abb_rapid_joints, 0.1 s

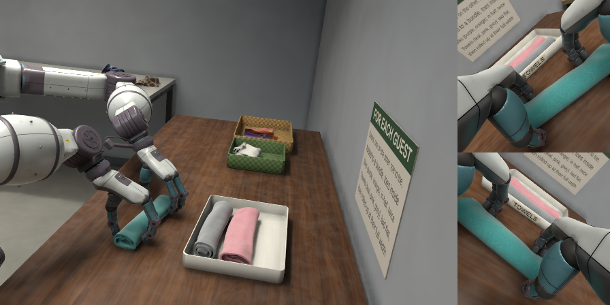R joints 133 48 -106 116 50 -67 80, 763 -134 827, 5 -1 -100, 100 1 5, 63, tips 21 17 153, 30 100 155, 5 100 155. L joints 118 39 -88 109 50 -67 60, 790 31 828, 5 -1 -100, -95 29 -5, 67, tips 21 -15 153, 30 -102 155, 5 -102 155. Torso joints 293. Base. Camera 1093 -1069 1402, -10 94 -33, 99 14 9
T_ROB_R: MoveAbsJ [133.1,47.6,-106.3,116.5,49.6,-67.1,79.7], vmax, fine, tool0;
T_ROB_R: g_MoveTo 62.6;
T_ROB_R: Set_thumb [20.9,16.8,153.4];
T_ROB_R: Set_index [30.1,99.8,154.6];
T_ROB_R: Set_middle [5.4,99.7,154.8];
T_ROB_L: MoveAbsJ [118.5,39.4,-88.1,108.9,50.1,-66.6,59.6], vmax, fine, tool0;
T_ROB_L: g_MoveTo 66.8;
T_ROB_L: Set_thumb [21.3,-14.5,153.0];
T_ROB_L: Set_index [29.8,-101.6,154.7];
T_ROB_L: Set_middle [5.4,-101.9,154.8];
Set_torso [292.6];
Set_base [0.0,0.0,0.0];

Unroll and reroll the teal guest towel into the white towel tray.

T_ROB_R: g_MoveTo 49.1;
T_ROB_R: Set_thumb [21.0,26.5,153.4];
T_ROB_R: Set_index [30.1,92.7,154.6];
T_ROB_R: Set_middle [5.4,92.2,154.8];
T_ROB_L: g_MoveTo 55.2;
T_ROB_L: Set_thumb [21.3,-22.1,153.0];
T_ROB_L: Set_index [29.8,-94.5,154.7];
T_ROB_L: Set_middle [5.4,-94.4,154.8];
Set_base [0.1,-0.1,0.0];
